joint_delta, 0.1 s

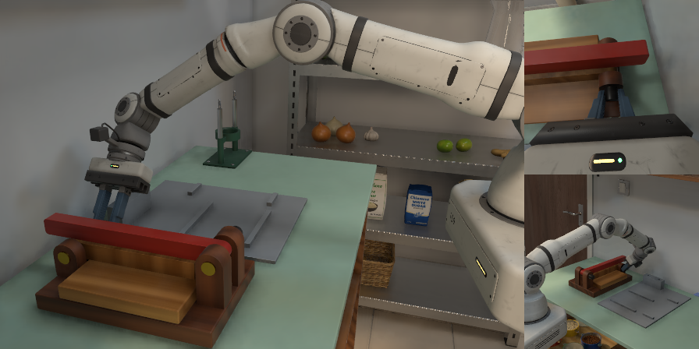R joints 12 70 53 45 66 68, 793 -6 76, 13 63 -77, 98 -20 0, 23. Torso joints 502. Base. Camera 434 748 489, 9 -93 -37, -100 -10 1

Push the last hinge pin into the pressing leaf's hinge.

R500501499500500500515 B500500500
